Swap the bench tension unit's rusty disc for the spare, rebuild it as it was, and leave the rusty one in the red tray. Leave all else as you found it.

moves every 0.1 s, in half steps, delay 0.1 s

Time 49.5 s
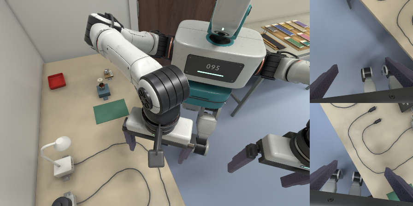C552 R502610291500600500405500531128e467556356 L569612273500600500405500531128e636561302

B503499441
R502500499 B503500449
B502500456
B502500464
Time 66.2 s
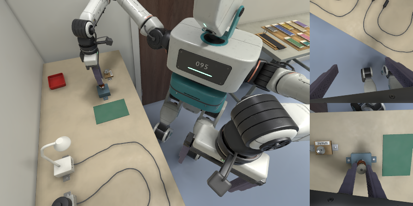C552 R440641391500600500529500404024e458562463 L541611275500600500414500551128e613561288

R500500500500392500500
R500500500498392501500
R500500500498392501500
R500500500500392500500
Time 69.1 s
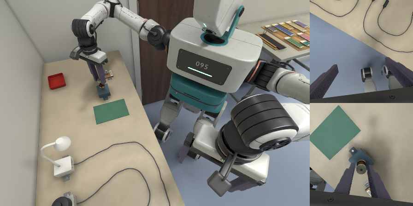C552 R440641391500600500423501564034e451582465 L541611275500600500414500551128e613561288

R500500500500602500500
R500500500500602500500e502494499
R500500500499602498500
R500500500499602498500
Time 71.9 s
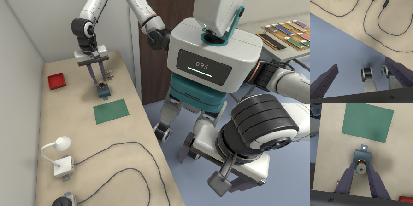C552 R440641391500600499409500459034e466547456 L541611275500600500414500551128e613561288

R500500500500498500465
hold
hold
hold
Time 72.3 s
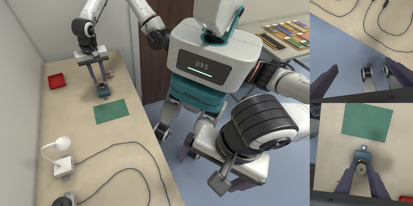C552 R440641391500600499409500458034e466547456 L541611275500600500414500551128e613561288

hold
hold
R500498500500478500500
R500498500500436500500
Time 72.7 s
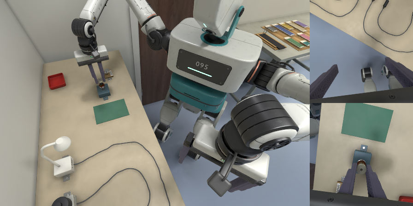C552 R440641391500600499410500456024e466548456 L541611275500600500414500551128e613561288

R500496500500406500500
R500494500500398500500
R500494500498398501500
R500494500498398501500
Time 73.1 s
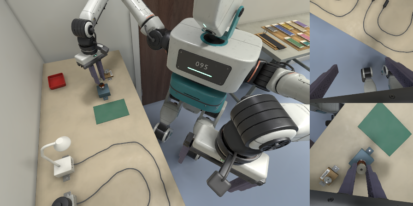C552 R440641391501600500459500409024e461557461 L541612275500600500414500551128e613561288

R500494500498398501500
R500494500498398501500
R500494500498398501500
R500494500498398501500
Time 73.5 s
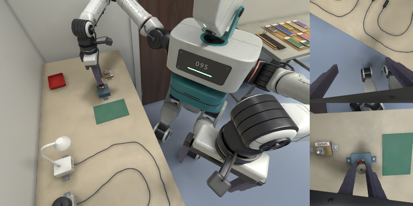C552 R440641391501600500536500407024e457565463 L541611275500600500414500551128e613561288

R500494500498398501500
R500494500498398501500
R500494500498398501500
R500494500500398500500
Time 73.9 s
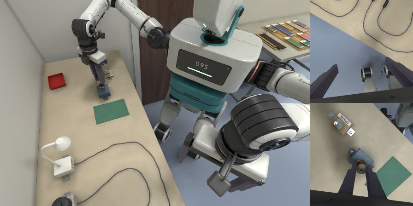C552 R440641391501600499591499459024e455572465 L541611275500600500414500551128e613561288

R500494500501398502500
R500494500498398501500
R500494500498398501500
R500494500500398500500
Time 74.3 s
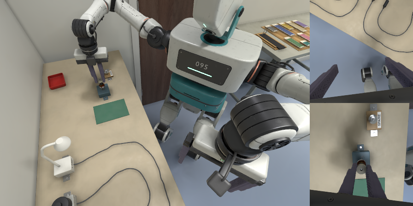C552 R440641391501600499593500536024e453576465 L541611275500600500414500551128e613561288

R500494500501398502500
R500494500499398503500
R500494500498398501500
R500494500500398500500
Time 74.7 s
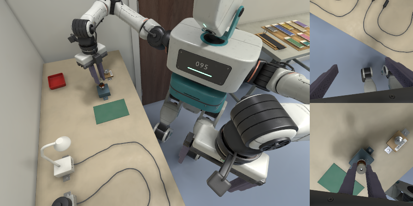C552 R440641391500600500541500591024e452579465 L541611275500600500414500551128e613561288

R500494500500398500500
R500494500498398501500
R500494500498396501500
R500494500498396501500
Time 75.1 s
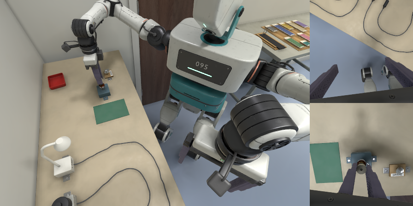C552 R440641391501600499464501593024e451582465 L541612275500600500414500551128e613561288

R500494500500398500500
R500494500499398503500
R500494500498422501500
R500494500500464500500
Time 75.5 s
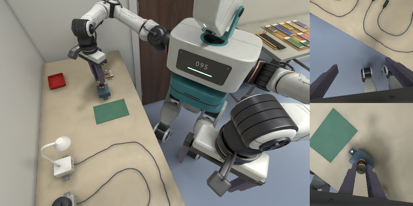C552 R440641391501600500413501549024e451583465 L541611275500600500414500551128e613561288

R500494500500490500500
hold
hold
R500494500500502500510
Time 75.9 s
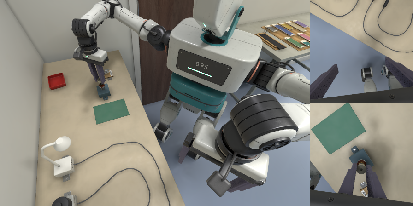C552 R440641391501600500406501534024e451583465 L541611275500600500414500551128e613561288

hold
hold
hold
R501504502500524500500
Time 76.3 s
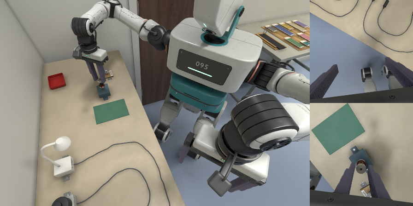C552 R440640390500600499406501535034e451583464 L541611275500600500414500551128e613561288

R501504502500566500500
R501504502502596499500
R502504499501604497500
R502504499499606498500
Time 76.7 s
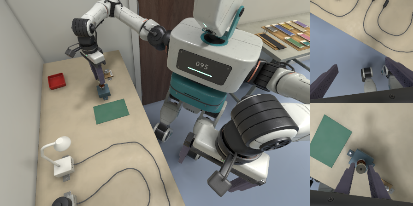C552 R440641391501600500445501584034e451581465 L541612275500600500414500551128e613561288

R500500500500606500500e502494499
R500500500500606500500
R500500500500606500500
R500500500500606500500
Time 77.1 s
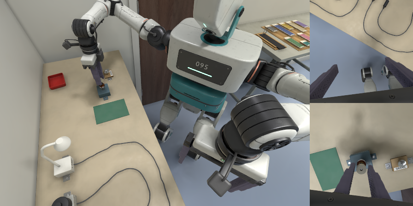C552 R440641391500600500524500597034e452579465 L541612275500600500414500551128e613561288

R500500500499606498500
R500500500499606498500
R500498500500606500500
R500500500500604500500
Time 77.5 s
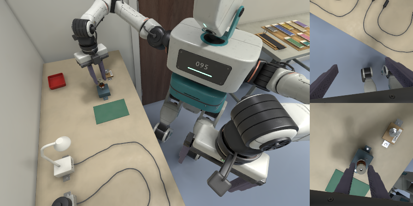C552 R440641391500600500587500549034e453576465 L541611275500600500414500551128e613561288

R500500500500604500500e504488500
R500500500499606498500
R500500500499606498500
R500500500500606500500
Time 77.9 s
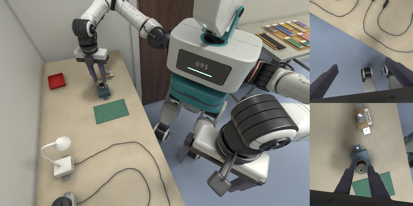C552 R440641391500600499596499471034e455572465 L541611275500600500414500551128e613561288

R499500498500606500500
R500498500500606500500
R500498500499606498500
R500500500499606498500
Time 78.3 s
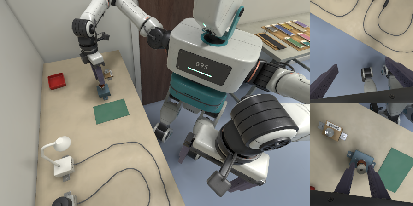C552 R440641391500600499545499411034e457566464 L541611275500600500414500551128e613561288

R500500500502606499500
R500500500502604499500
R500500500500604500500
R500500500500606500500
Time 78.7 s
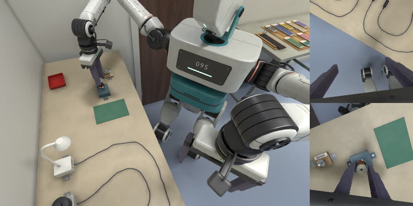C552 R440641391500600500466500406034e461557461 L541611275500600500414500551128e613561288

R500500500500606500500
R500500500500606500500
R500500500500606500500e521462480
R500500500500580500500
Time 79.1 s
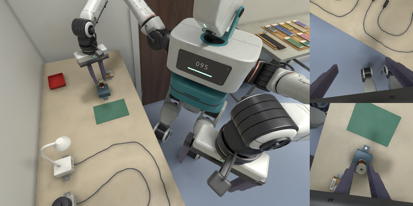C552 R440641391500600500408500460034e465548457 L541611275500600500414500551128e613561288

R500500500499538498500
hold
R500500500500500500500
R500500500500498500466
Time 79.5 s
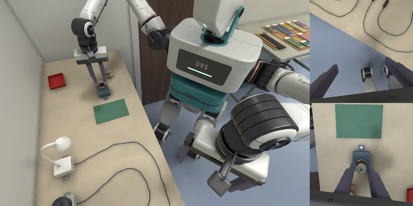C552 R440641391500600499403500476034e466546456 L541611275500600500414500551128e613561288

hold
R500500500500500500500
hold
hold
hold
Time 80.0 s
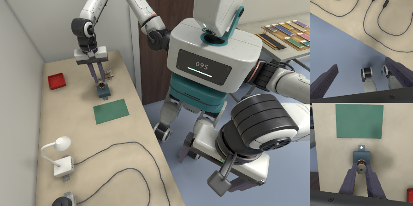C552 R440641391501600499403500476023e466547456 L541611275500600500414500551128e613561288

R500498500500476500500
R500496500500432500500
R500496500500404500500
R500494500501396502500
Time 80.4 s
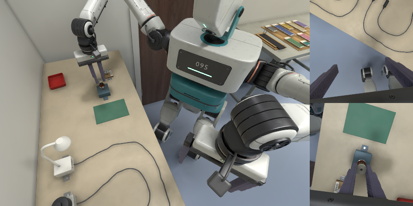C552 R440641391501600500422500437023e463552459 L541612275500600500414500551128e613561288

R500494500498394501500
R500492500498394501500
R500492500498394501500
R500492500498394501500
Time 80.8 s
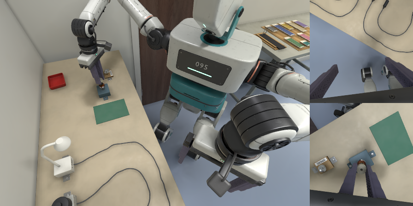C552 R440641391501600500493500400023e459561462 L541611275500600500414500551128e613561288

R500492500498396501500
R500492500498396501500
R500492500498394501500
R500492500498394501500
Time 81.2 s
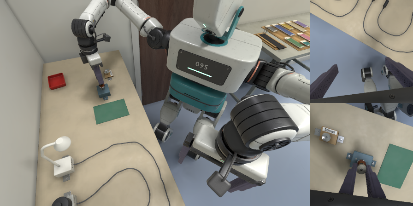C552 R440641391501600500567500426023e455569464 L541611275500600500414500551128e613561288

R500492500498394501500
R500492500498394501500
R500492500498394501500
R500494500498394501500
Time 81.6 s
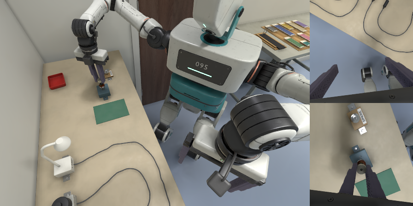C552 R440641391500600500600500498023e453575465 L541611275500600500414500551128e613561288

R500494500498394501500
R500494500498396501500
R500492500500396500500
R500492500498394501500
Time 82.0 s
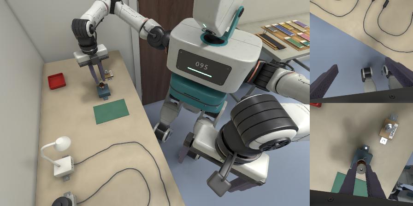C552 R440641391501600500571499571023e452579464 L541612275500600500414500551128e613561288

R500492500498394501500
R500494500500394500500
R500494500498394501500
R500494500498394501500
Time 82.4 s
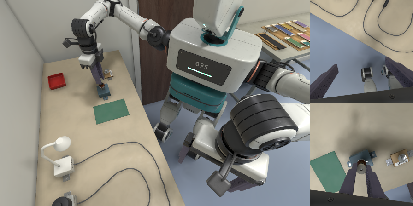C552 R440641391501600500497500600023e452581465 L541611275500600500414500551128e613561288

R500494500498394501500
R500494500499394503500
R500494500498394501500
R500494500498394501500
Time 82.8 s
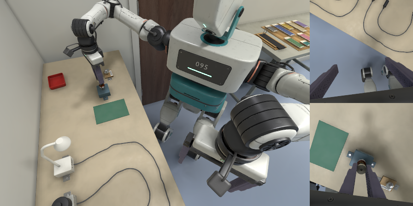C552 R440641391501600500425501566023e451583464 L541612275500600500414500551128e613561288

R500494500498418501500
R500494500498462501500
hold
hold
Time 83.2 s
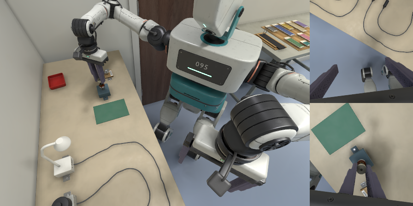C552 R440641391501600500406501535023e451584464 L541612275500600500414500551128e613561288

R500494500500500500511
hold
hold
hold
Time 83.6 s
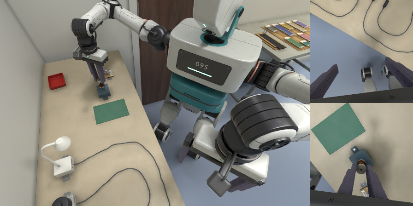C552 R440640391500600499406500535034e451584464 L541611275500600500414500551128e613561288

R501502502500508500500
R501504502500546500500
R503504501500586500500
R502504499502602499500
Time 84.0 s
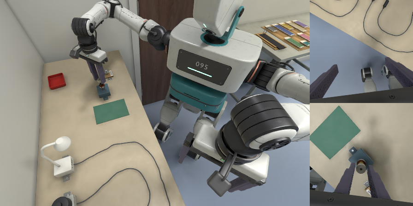C552 R440640391500600499424500564034e451583465 L541612275500600500414500551128e613561288

R499502498501606497500
R499502498499608498500
R500500500500608500500
R501500502500606500500e503494501
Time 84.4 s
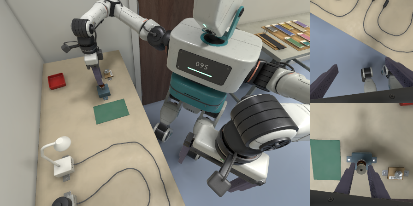C552 R440641391500600500495500600034e452581465 L541611275500600500414500551128e613561288

R500500500500606500500
R500500500500606500500
R500500500500608500500
R500500500500608500500
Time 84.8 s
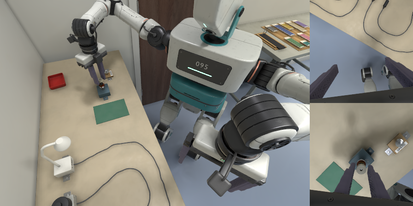C552 R440641391500600500570500572034e452579465 L541612275500600500414500551128e613561288

R500500500499606498500
R500498500499606498500
R500500500500608500500
R499500498500608500500
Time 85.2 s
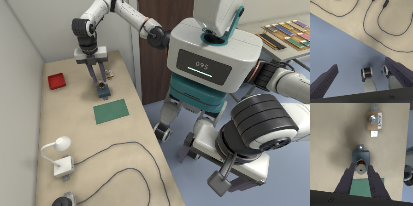C552 R440641391500600500600500498034e454575465 L541612275500600500414500551128e613561288

R500500500500606500500
R500500500500606500500
R500498500500606500500
R500498500499608498500
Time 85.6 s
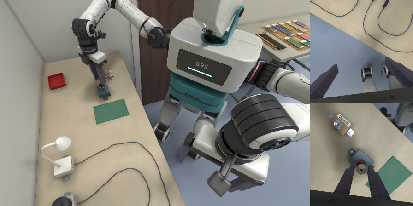C552 R440641391500600500574500433034e455571464 L541611275500600500414500551128e613561288

R500500500499608498500
R500500500500606500500
R500500500500606500500
R500500500500606500500
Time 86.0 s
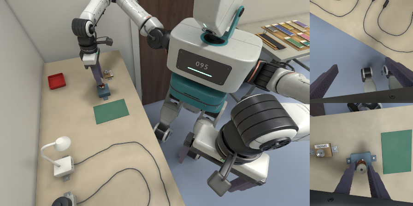C552 R440641391500600499491499400034e459561463 L541611275500600500414500551128e613561288

R500500500500608500500
R500500500500608500500
R500500500499606498500
R500500500501606497500e517464482
